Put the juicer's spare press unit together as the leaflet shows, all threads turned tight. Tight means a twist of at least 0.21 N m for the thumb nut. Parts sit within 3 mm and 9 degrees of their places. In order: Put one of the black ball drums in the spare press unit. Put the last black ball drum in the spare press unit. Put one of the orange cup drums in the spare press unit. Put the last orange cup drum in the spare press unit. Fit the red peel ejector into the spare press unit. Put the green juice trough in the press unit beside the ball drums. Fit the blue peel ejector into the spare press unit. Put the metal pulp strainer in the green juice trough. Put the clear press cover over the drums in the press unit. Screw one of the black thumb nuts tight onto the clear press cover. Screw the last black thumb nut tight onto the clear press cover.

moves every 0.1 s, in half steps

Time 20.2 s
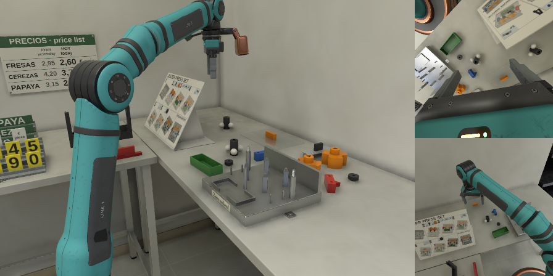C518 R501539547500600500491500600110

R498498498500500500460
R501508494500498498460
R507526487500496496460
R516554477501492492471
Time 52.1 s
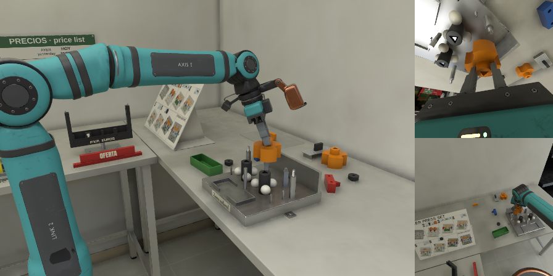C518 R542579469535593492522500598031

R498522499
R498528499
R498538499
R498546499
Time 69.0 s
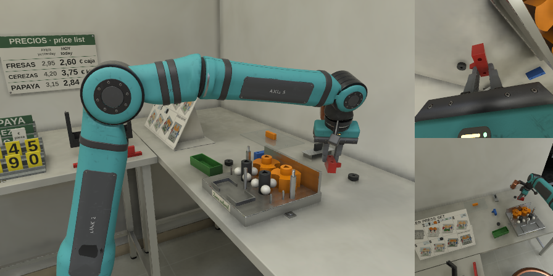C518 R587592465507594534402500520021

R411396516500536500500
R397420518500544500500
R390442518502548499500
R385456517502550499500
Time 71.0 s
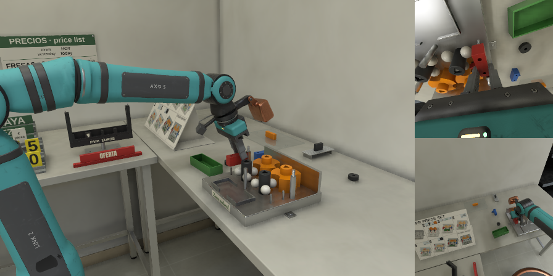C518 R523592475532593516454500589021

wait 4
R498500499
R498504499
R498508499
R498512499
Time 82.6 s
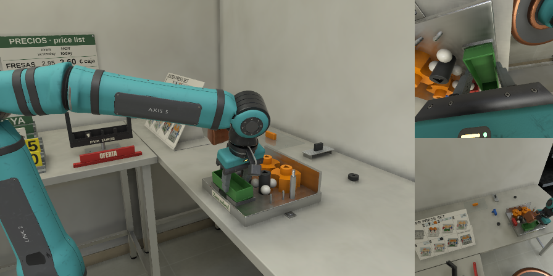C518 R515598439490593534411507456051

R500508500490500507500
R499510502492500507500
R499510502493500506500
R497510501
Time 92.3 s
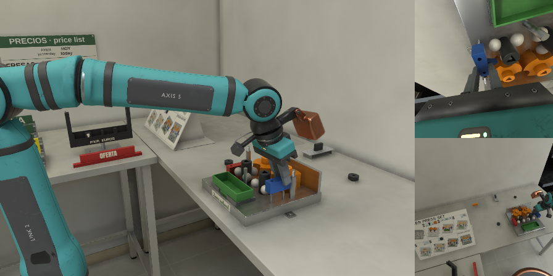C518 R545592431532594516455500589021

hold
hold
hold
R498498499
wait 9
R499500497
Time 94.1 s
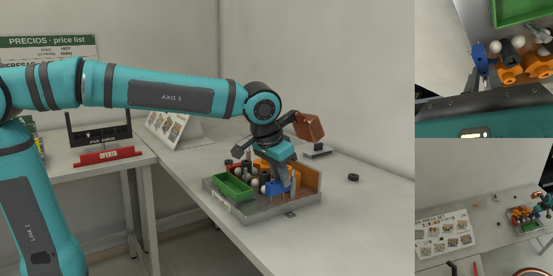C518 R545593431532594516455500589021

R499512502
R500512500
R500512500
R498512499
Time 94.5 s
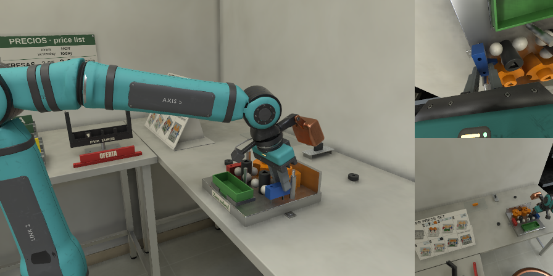C518 R545596432532594516455500589021

R498512499
R498512499
R498512499
R498512499
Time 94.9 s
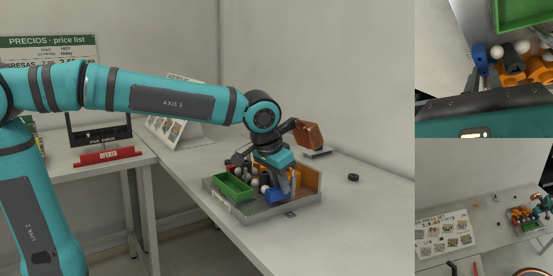C518 R545598432532594516455500589021

R498512499
R498510499
hold
hold
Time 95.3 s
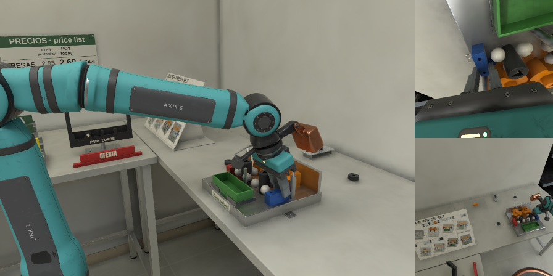C518 R545600432532594516455500589021

hold
R498498499500500500510
R498498499500500500507
hold
R498498499
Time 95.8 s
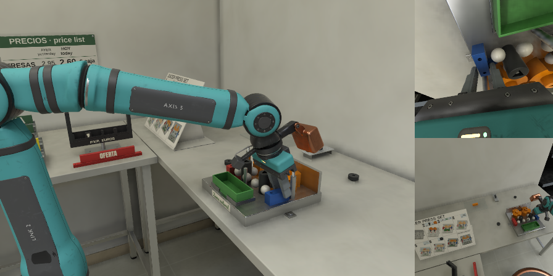C518 R545600432531594516455500589028

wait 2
R498474499
R498446499
R498412499
R501396503500498500500
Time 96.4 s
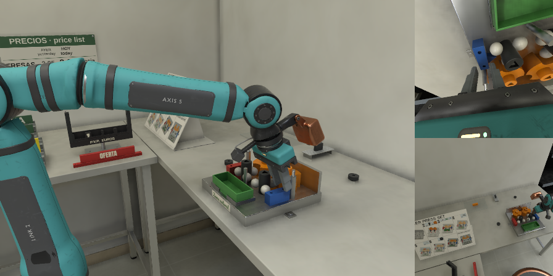C518 R545593431531594516455500589028

R509402518501490498500
R522422537501482498532
R543452567500472500500
R559472591500464500500
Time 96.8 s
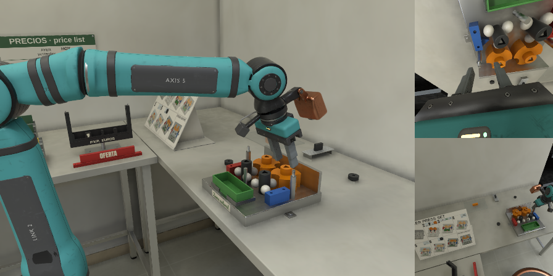C518 R547580435531593518449500586044

R569490606500456500500
R566500607501450498500
R564508605501448498500
R561512603503446500500
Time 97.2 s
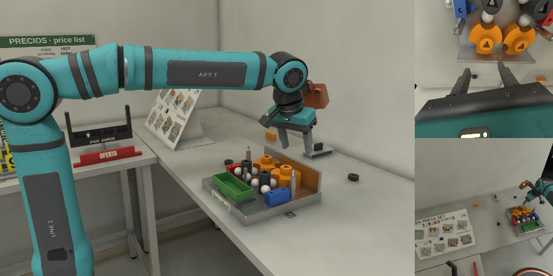C518 R560579454524594526427501568060

R560516601503444500500
R560516599503442500500
R560516595502442499500
R558516596502442499500
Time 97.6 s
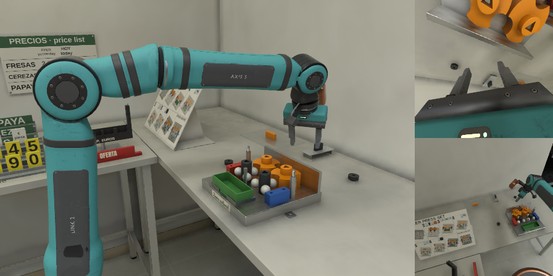C518 R570582471514593533408500540060

R558516594502442499500
R557516594502442499500
R558516596502444499500
R560516594502444500500
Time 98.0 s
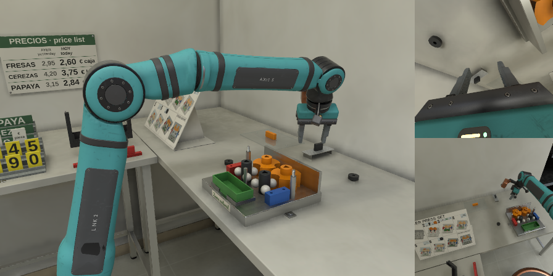C518 R580585488503593536400501507060

R560516596502446502500
R562518599502448502500
R564520600502450500500
R562524604502454500500
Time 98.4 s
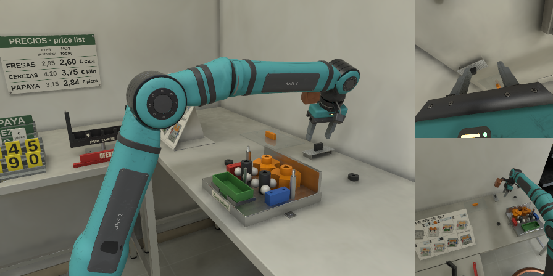C518 R591588504491593535403500476060

R559526597502460500500
R550528587502468501500
R534528565500480500500
R517524542500490500500
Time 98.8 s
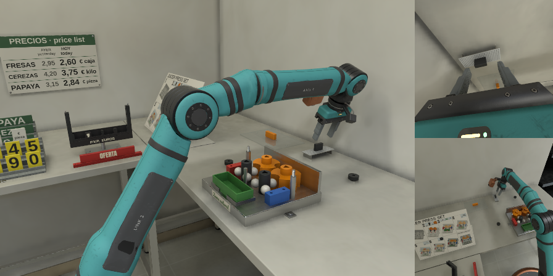C518 R601593520483593533410500456060

R506516520
hold
hold
hold
hold
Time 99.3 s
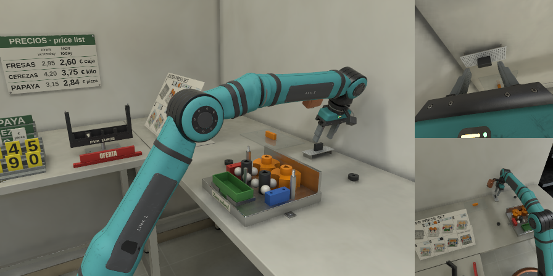C518 R602596523483593533411500455060

hold
R497496497
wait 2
R495508502
R492524507
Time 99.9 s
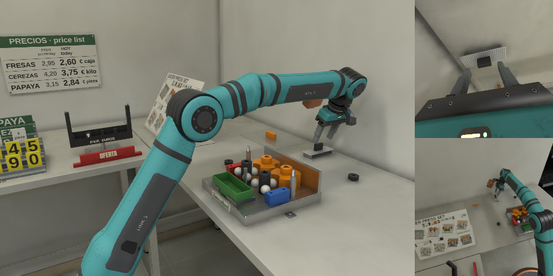C518 R601597523483593533411500455060

R488538512
R489542515
R490536513
R491528509
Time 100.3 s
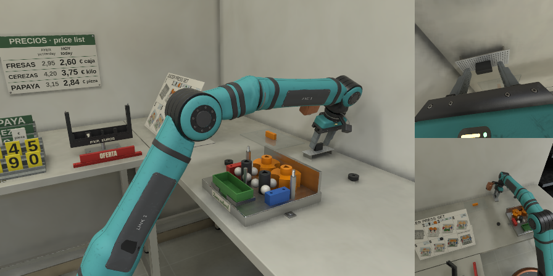C518 R600604526483593533411500455060

hold
R497504501
hold
R499498497502500501460
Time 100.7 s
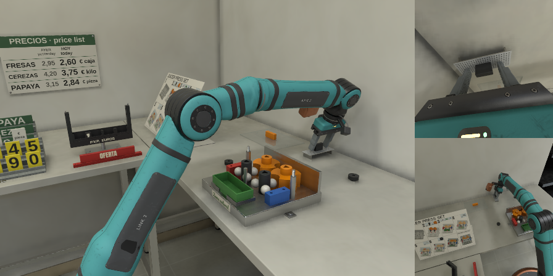C518 R600605526483593533411500455060

R497498497502500501460
R497496497500500500460
R498496499501500498465
R498496499
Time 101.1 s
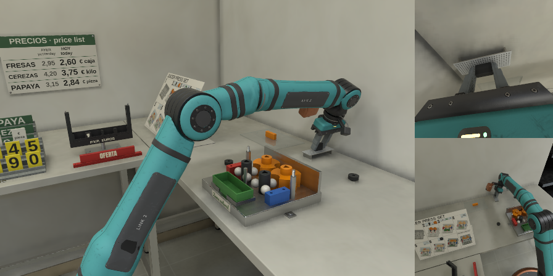C518 R599605526483593533411500455035

hold
R499496497500500500500
hold
hold
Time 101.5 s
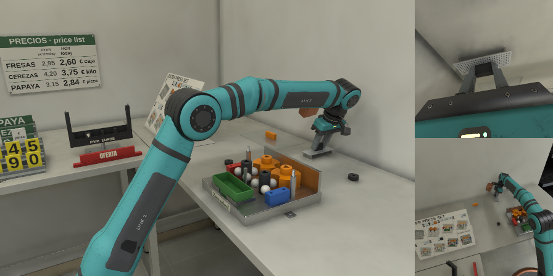C518 R600605526483593533411500455035

hold
R496472498
R495446496
R486410487500502500500
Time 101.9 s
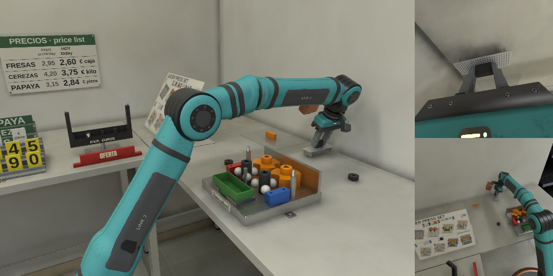C518 R599601526483593533411500455035

R474390475500506500500
R452390456500516500500
R434402437500526500500
R418426422500536500500
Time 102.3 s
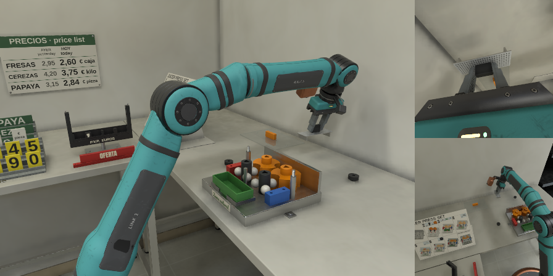C518 R592584519486593535407500464035

R410444415500542500500
R409462415500546500500
R409472416500548500500
R411480416500550500500
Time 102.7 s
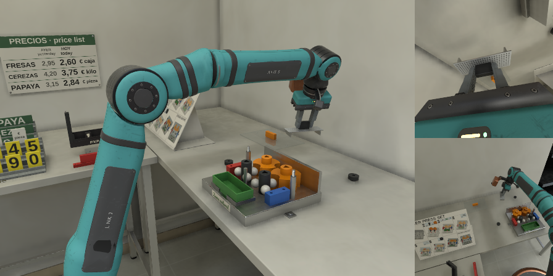C518 R577578505496593537400500490035

R414482415500552500500
R414484414500552500500
R415484417500552500500
R416484416500552500500
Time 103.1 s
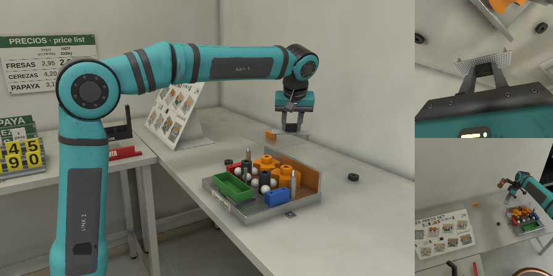C518 R564576492506593537402499517035

R417484418498554498500
R415484417498554501500
R414484415497554499500
R414484415500552500500
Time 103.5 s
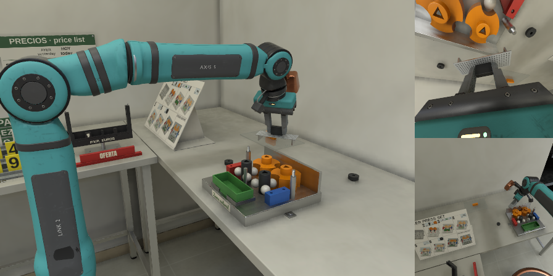C518 R548573477519593532414500551035

R413484414500552500500
R412486412500550500500
R408488410500550500500
R405492408500548500500
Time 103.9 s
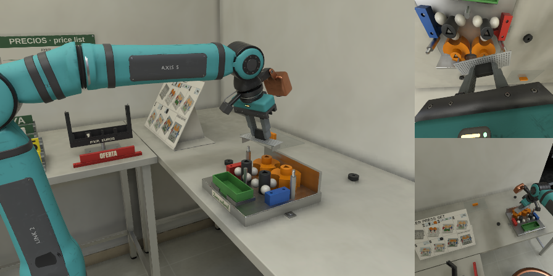C518 R536571464527593526430500572035

R404500407500544500500
R405518410497540500500
R411538415497534501500
R428562433497522501500
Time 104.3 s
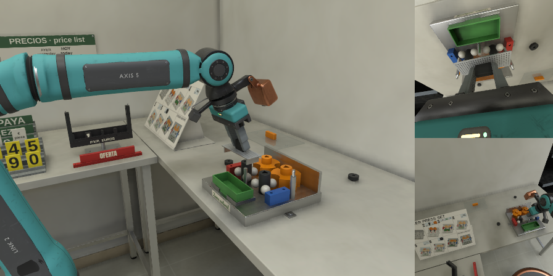C518 R518575447533593518452500588035

R450576453500512500500
R474572476
R489556490
R496530498
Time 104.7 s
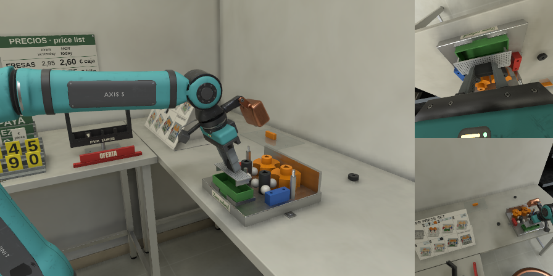C518 R513586443533593517455500589035

R497514501
hold
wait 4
R499498502
hold
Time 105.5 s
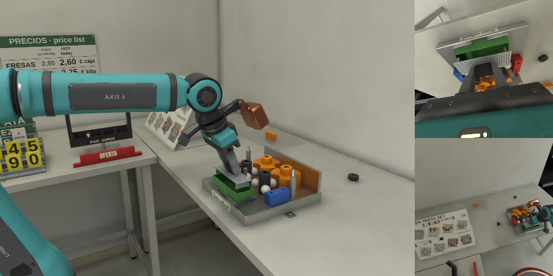C518 R513588443533593517455500589035

hold
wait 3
R498500499
R497504501
R499508502
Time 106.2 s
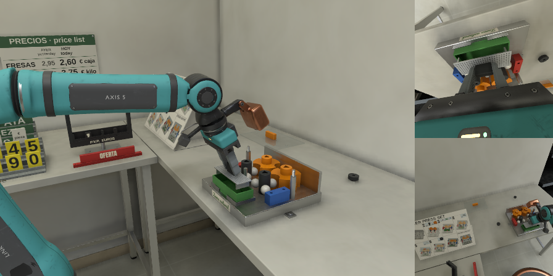C518 R513588443533593517455500589035

R499512502
R497512501
R498512499
R498510499
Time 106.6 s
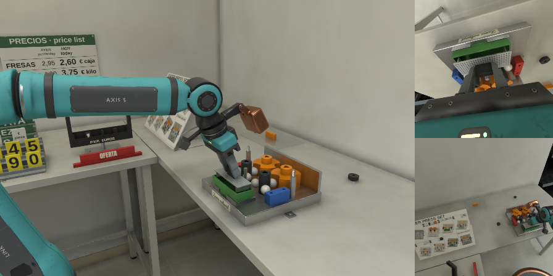C518 R513591443533593517455500589035

R498510499
R497512501
R497512501
R498510499
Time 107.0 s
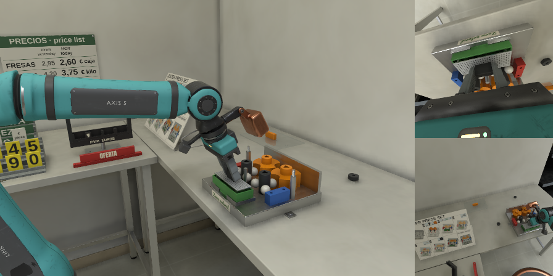C518 R513593443533593517455500589035

R498510499
R498510499
R497512501
R498512499
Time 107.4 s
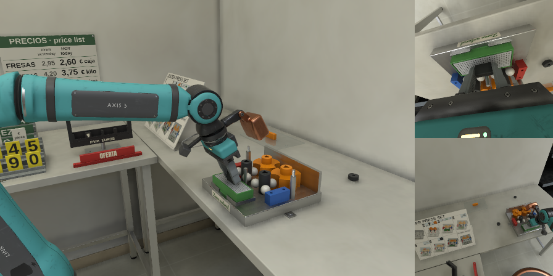C518 R513595443533593517455500589035

R498512499
R498508499
hold
hold
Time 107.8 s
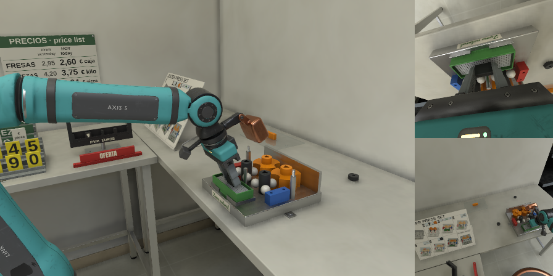C518 R513597443533593517455500589035

R497500501500500500510
hold
hold
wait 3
R498474499
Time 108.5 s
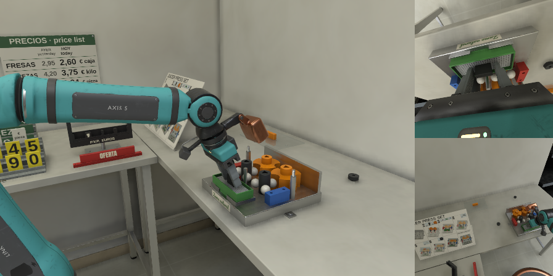C518 R513597443533593517455500589045

R500448500
R500412504
R504392515
R515394544
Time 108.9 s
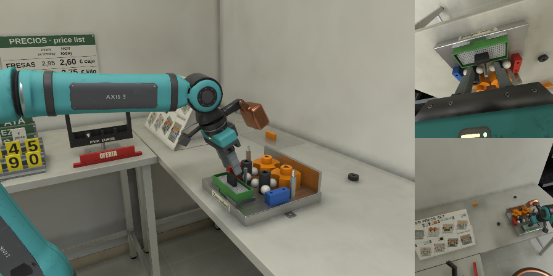C518 R514586444533593517455500589045

R526412576500500500539
R539446611
R548474633
R552498643
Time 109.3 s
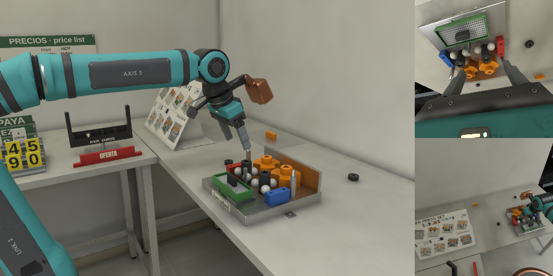C518 R518574456533593517455500589083

R553514648
R551522647
R549526646
R550528644
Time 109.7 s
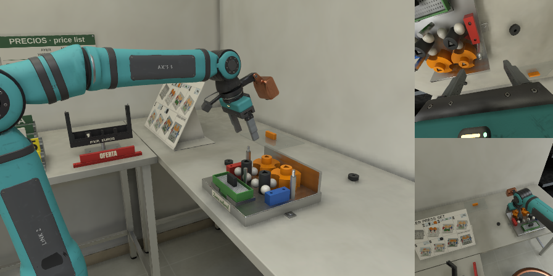C518 R527576481533593516455501589084

R550528644
R550528644
R552528643
R552528643
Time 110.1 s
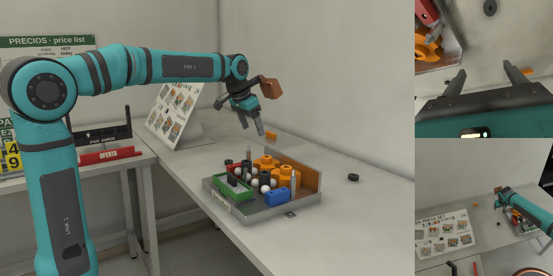C518 R536581506533593516455501589084

R551528643
R551526643
R549526642
R551526641
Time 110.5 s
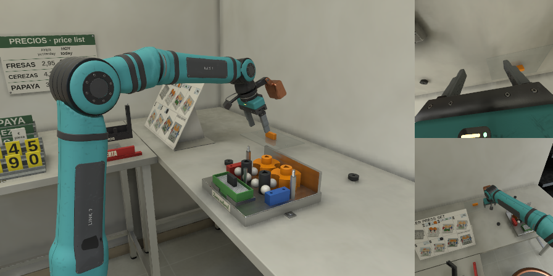C518 R546587534533593516455501589084

R551528641
R551528641
R550530638
R546532623
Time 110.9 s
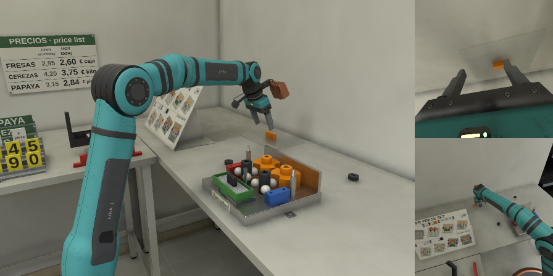C518 R555592558533593516455501589084

R541534605
R532532572
R522526543
R511516518
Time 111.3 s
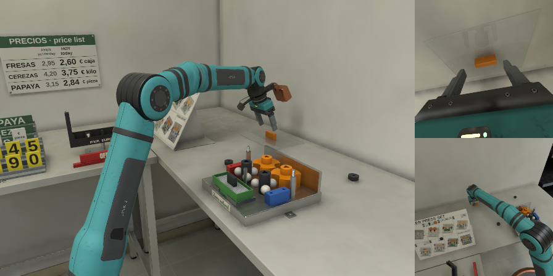C518 R562599573533593516455500589084

hold
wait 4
R497496496
hold
hold
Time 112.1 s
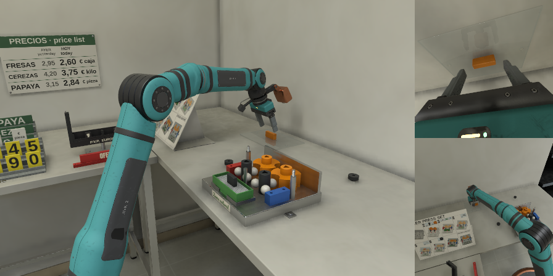C518 R562600574533593517455500589084

R503510499
R508524502
R514540504
R515544505
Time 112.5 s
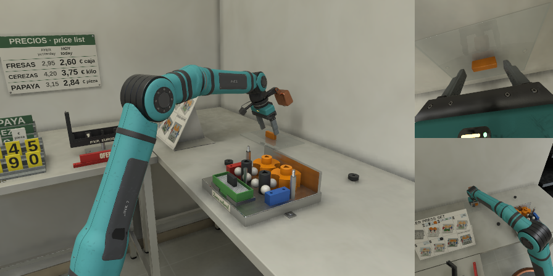C518 R564604574533593517455500589084

R513540506
R509530504
R506514501
hold
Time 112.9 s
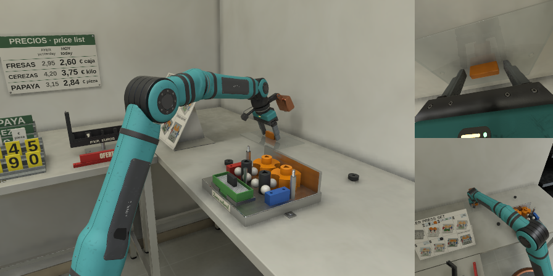C518 R566610575533593517455500589084

hold
R498496499501500498460
R498496499500500500460
R496496498500500500460
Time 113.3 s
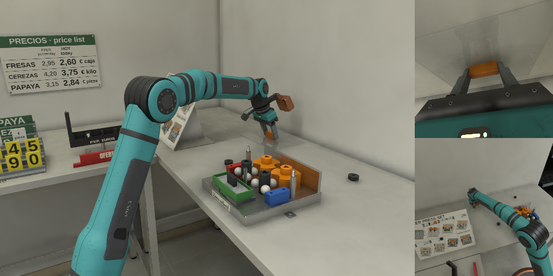C518 R566610575534593517455500589059

R497496496500500500460
R497496496500500500490
R499496497500500500490
R498496499500500500490
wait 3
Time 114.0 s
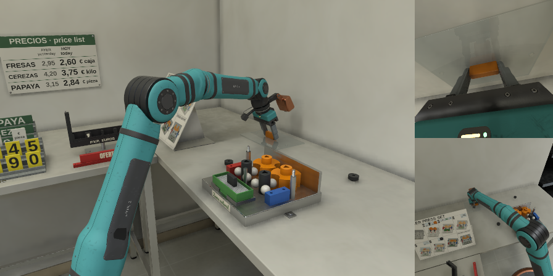C518 R566610575534593517455500589059

R499496497
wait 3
R498472495
R496446489
R491412463
